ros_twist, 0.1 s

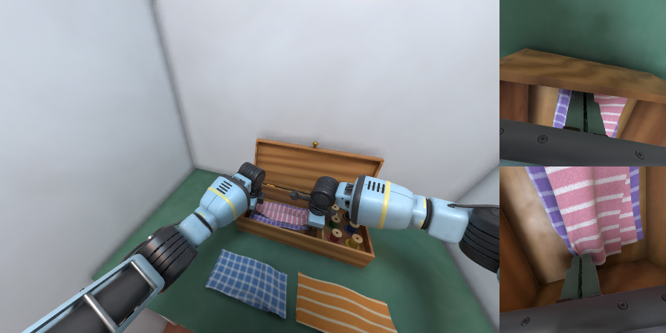R 515 -231 41, 10 -4 -99, 94 -32 11, 2. L 586 -15 46, 11 -4 -99, 94 -33 12, 2. Base. Head 0 38. Camera 151 0 610, 79 0 -62, 0 -100 0

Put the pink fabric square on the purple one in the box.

right_twist: {linear: {x: -0.018, y: 0.000, z: 0.040}, angular: {x: 0.00, y: 0.08, z: 0.00}}
right_gripper: {position: 0.001}
left_twist: {linear: {x: -0.008, y: 0.010, z: 0.029}, angular: {x: 0.09, y: 0.08, z: 0.00}}
left_gripper: {position: 0.002}
cmd_vel: {linear: {x: 0.000, y: 0.000}, angular: {z: 0.00}}
head: {pan: 0.00, tilt: 0.00}
